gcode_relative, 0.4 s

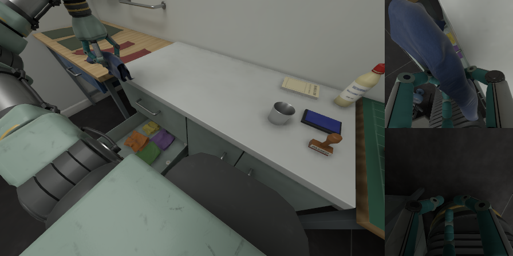R 132 -418 -21, 0 0 -100, -87 50 0, 24, tips 0 -20 147, 18 10 146, -17 10 147. L 320 608 520, 2 -1 -100, 100 -6 2, 24, tips 0 25 135, 13 -13 131, -12 -12 131. Base. Head 34 52. Camera 84 43 761, 51 35 -79, 57 -82 0

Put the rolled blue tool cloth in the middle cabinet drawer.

T1 G91 G1 X0.0 Y0.0 Z0.0 A0.0 B0.0 C0.0 S24.1
T2 G91 G1 X-29.2 Y-2.3 Z-21.1 A0.0 B0.5 C0.1 S9.3
